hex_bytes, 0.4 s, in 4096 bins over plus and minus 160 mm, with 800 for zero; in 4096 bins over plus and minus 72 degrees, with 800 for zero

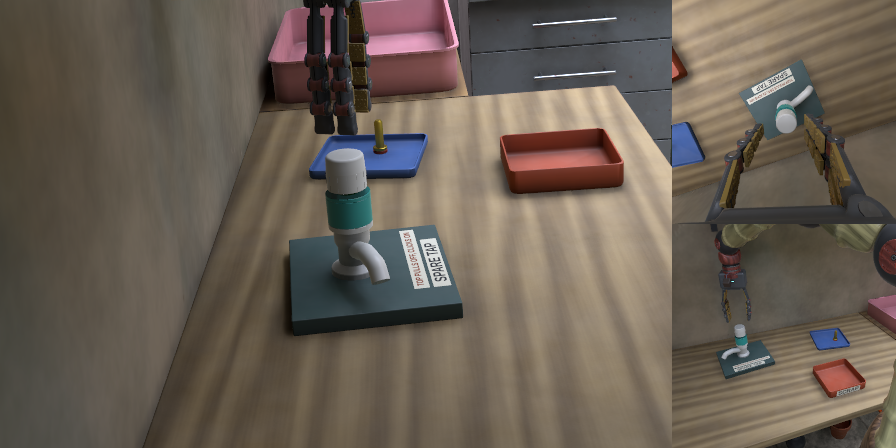R -18 343 1129, -1 100 0, -37 -1 -93, 66. Camera 559, -4 39 92, 100 9 0

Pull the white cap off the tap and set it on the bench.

7A8833A568008008007FE
